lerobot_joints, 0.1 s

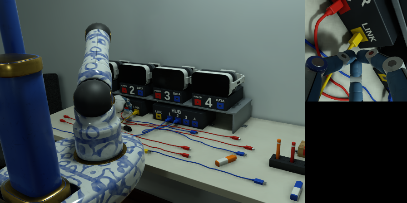R joints -39 60 11 95 64 -47 26, 594 351 56, 82 0 -58, 29 -86 41, 3, tips 0 -9 147, 8 5 147, -8 4 147. Torso joints 574. Base. Camera -518 -651 612, 75 57 -33, 59 -81 -6
{"j1.pos": -38.7, "j2.pos": 59.6, "j3.pos": 10.7, "j4.pos": 95.3, "j5.pos": 63.8, "j6.pos": -47.0, "j7.pos": 26.2, "grip.pos": 2, "thumb_x.pos": 0.0, "thumb_y.pos": -9.5, "thumb_z.pos": 146.8, "index_x.pos": 7.7, "index_y.pos": 4.7, "index_z.pos": 146.9, "middle_x.pos": -8.4, "middle_y.pos": 4.4, "middle_z.pos": 146.9, "t1.pos": 573.8, "forward.pos": 0.0, "left.pos": 0.0, "turn_left.pos": 0.0}

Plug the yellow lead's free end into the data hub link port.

{"j1.pos": -40.9, "j2.pos": 55.6, "j3.pos": 12.3, "j4.pos": 100.5, "j5.pos": 70.6, "j6.pos": -51.6, "j7.pos": 26.5, "grip.pos": 20, "thumb_x.pos": 0.0, "thumb_y.pos": -23.8, "thumb_z.pos": 146.8, "index_x.pos": 20.5, "index_y.pos": 12.3, "index_z.pos": 147.0, "middle_x.pos": -21.1, "middle_y.pos": 12.1, "middle_z.pos": 146.8, "t1.pos": 573.8, "forward.pos": 0.1, "left.pos": 0.0, "turn_left.pos": 0.0}
